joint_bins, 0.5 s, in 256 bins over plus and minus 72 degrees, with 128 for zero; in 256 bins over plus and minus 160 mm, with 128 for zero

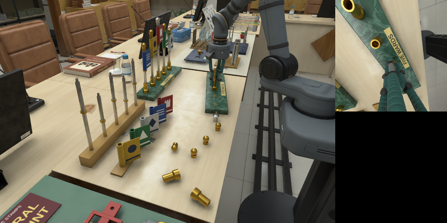R joints 25 8 15 120 -14 52 19, 449 -233 59, -1 -1 -100, -91 -41 1, 21. Torso joints 632. Base. Camera 293 848 535, 30 -80 -52, -93 -36 0

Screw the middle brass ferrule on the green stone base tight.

112 152 130 125 128 129 224 23 128 128 128 128
